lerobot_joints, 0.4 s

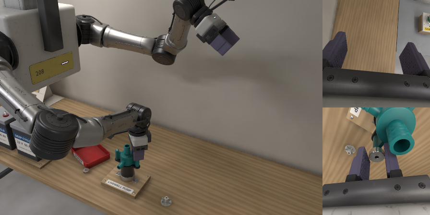R joints 73 15 -101 96 72 -77 41, 452 12 156, 0 0 -100, -69 72 0, 28. L joints 79 16 -41 86 27 -94 38, 699 129 593, 82 0 -57, 0 -100 0, 94. Torso joints 465. Base. Camera 865 -691 808, -37 80 -48, 89 44 5
{"right_j1.pos": 73.4, "right_j2.pos": 14.7, "right_j3.pos": -100.9, "right_j4.pos": 95.8, "right_j5.pos": 72.0, "right_j6.pos": -77.0, "right_j7.pos": 40.9, "right_grip.pos": 30, "left_j1.pos": 78.8, "left_j2.pos": 16.2, "left_j3.pos": -41.2, "left_j4.pos": 86.4, "left_j5.pos": 27.4, "left_j6.pos": -94.4, "left_j7.pos": 38.0, "left_grip.pos": 100, "t1.pos": 464.7, "forward.pos": 0.0, "left.pos": 0.0, "turn_left.pos": 0.0}

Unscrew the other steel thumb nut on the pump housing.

{"right_j1.pos": 69.2, "right_j2.pos": 15.2, "right_j3.pos": -95.5, "right_j4.pos": 95.8, "right_j5.pos": 68.7, "right_j6.pos": -81.6, "right_j7.pos": 90.9, "right_grip.pos": 30, "left_j1.pos": 78.9, "left_j2.pos": 16.2, "left_j3.pos": -41.1, "left_j4.pos": 86.4, "left_j5.pos": 27.4, "left_j6.pos": -94.5, "left_j7.pos": 38.0, "left_grip.pos": 100, "t1.pos": 464.2, "forward.pos": -0.2, "left.pos": 0.0, "turn_left.pos": 0.0}
